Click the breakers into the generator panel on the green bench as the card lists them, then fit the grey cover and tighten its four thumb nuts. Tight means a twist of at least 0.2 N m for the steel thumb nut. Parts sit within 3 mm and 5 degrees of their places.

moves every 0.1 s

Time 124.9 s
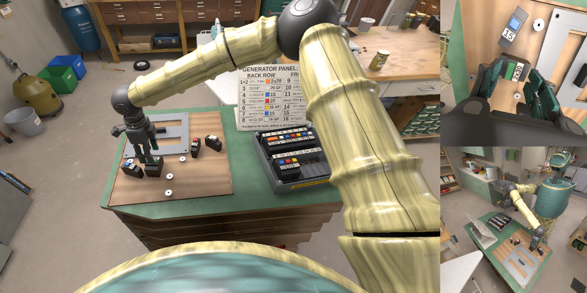C549 R432646372500600500503500600054e541538361 E499548

hold
hold
hold
R501500500
hold
hold
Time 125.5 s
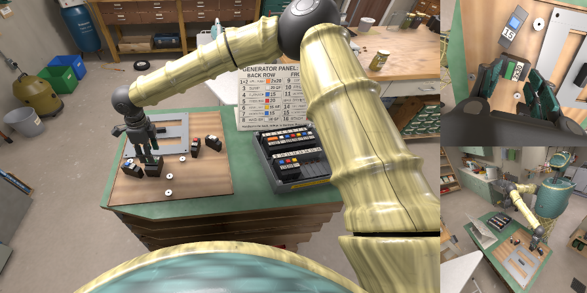C549 R432646372500600500503500600054e542538361 E499548

hold
R501509499500502500500
R501519499e497510503
R501521500501501500500e497513504
R500517500e497508502
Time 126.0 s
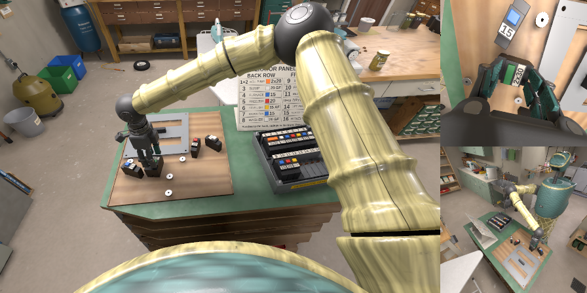C549 R433653372500600500505500600054e541542362 E499548

R500510499500500500500e497505501
hold
hold
R500500500500500500477
hold
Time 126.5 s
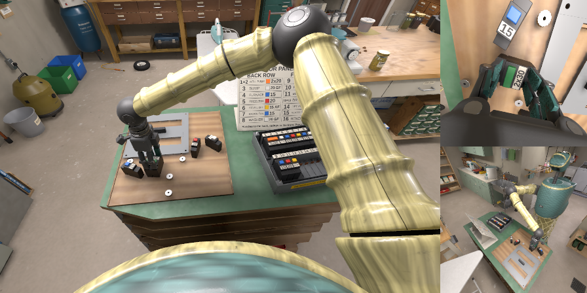C549 R432655372500600500505500600044e540543362 E499548

hold
hold
hold
hold
R500493500
R500484500
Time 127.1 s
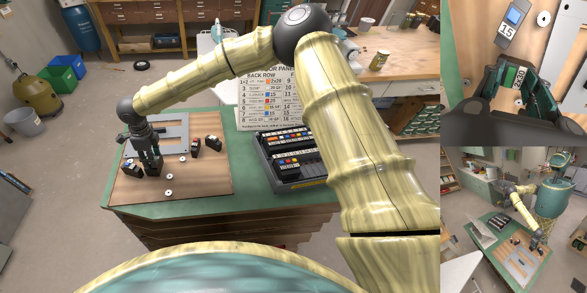C549 R433653372500600500505500600041e540542362 E499548

R500469500e506484496
R501456499500501500500e510478494
R504451499500503500500e513474492
R510455499500505500500e516475492
R518469500500510500500e520478493
